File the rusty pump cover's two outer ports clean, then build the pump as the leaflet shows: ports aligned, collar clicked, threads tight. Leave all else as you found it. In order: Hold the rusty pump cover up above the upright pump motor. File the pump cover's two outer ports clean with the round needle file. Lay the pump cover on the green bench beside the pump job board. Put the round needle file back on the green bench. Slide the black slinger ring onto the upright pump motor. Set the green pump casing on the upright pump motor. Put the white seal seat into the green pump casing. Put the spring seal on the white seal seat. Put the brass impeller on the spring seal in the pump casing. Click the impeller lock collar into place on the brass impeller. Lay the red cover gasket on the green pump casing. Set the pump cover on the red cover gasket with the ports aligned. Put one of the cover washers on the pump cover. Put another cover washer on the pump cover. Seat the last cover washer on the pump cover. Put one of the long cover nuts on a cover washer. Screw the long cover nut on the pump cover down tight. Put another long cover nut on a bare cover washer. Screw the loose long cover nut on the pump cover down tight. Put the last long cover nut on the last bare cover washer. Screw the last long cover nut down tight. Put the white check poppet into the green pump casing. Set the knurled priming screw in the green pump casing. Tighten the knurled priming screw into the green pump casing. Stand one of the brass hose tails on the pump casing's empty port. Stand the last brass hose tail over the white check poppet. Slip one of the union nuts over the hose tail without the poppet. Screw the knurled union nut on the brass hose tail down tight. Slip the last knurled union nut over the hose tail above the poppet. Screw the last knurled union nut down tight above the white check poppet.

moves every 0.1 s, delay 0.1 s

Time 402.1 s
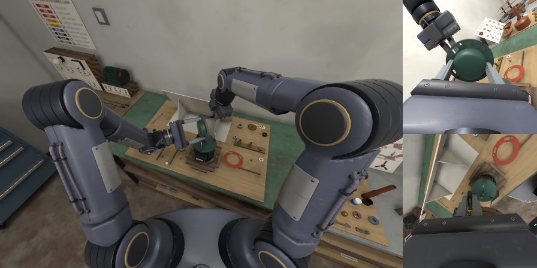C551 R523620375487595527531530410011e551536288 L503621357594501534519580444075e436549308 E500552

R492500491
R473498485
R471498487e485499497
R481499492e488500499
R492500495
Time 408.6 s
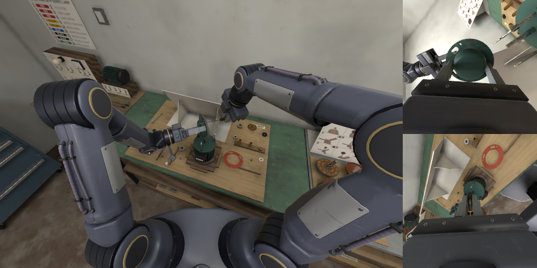C551 R527612361487595527532530410011e561533274 L503621357594501534475570567075e441548308 E500552

R475501483 L498498499508500502500
R472500485 L498497500507499502500
R481501490 L500498501504499501500
hold
hold
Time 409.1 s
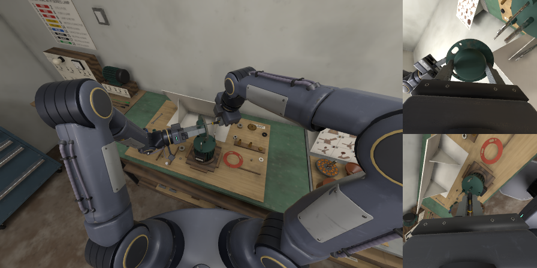C551 R520612357488595527531530410011e559532273 L502621357595500533474562574075e441548309 E500552

hold
R486498501
R479496506
R480496504
hold
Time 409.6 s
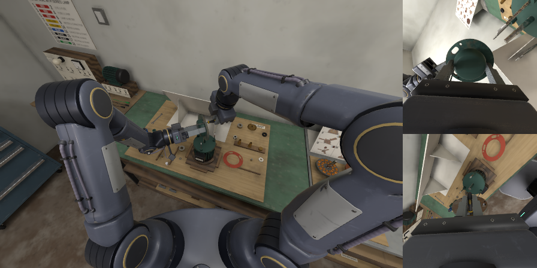C551 R514611358488596526533529410011e556532276 L503621358594501534473562573075e442548308 E500552

R499498499 L500498498501500500500
hold
hold
R500500499500500500509
hold
R500499499
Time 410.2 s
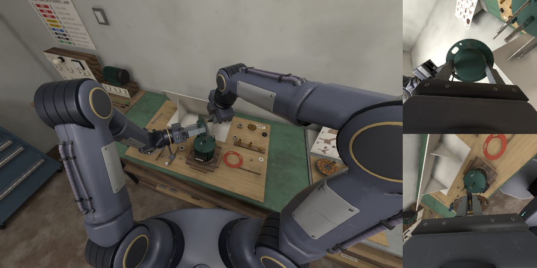C551 R514611359487596526533529410011e556532276 L502621358594501534473562574075e442548308 E500552

hold
R498499498500500500509
R496499497
R495499497501500500509
R495499497
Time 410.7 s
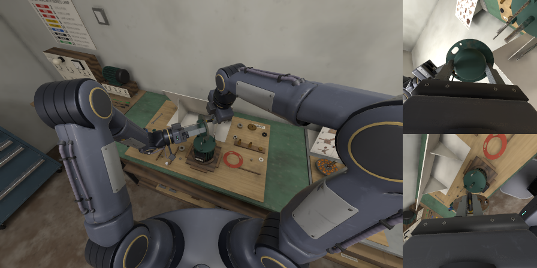C551 R513611358488596527532529410012e555532276 L502621358594501534473562574075e442548308 E500552

R494499496
R494499496
R495499496
hold
R498499498499500501509
